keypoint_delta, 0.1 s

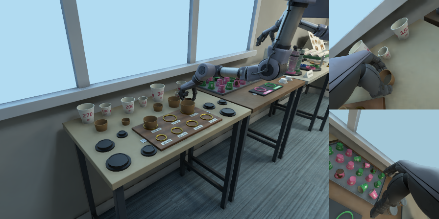R 703 235 1510, 0 100 0, -64 0 77, 96, tips 15 -12 123, 26 105 124, 5 106 125, -16 106 122, -40 102 103. L 138 488 1145, 0 100 0, 82 0 -57, 41, tips 15 -18 124, 23 -73 126, 5 -74 125, -11 -40 64, -27 -37 58. Base. Camera 514, 0 44 90, 100 0 0

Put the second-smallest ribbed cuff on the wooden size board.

L500486499488500509512500491t501496500i500502499m500501500r500500500l500500500 B500500500
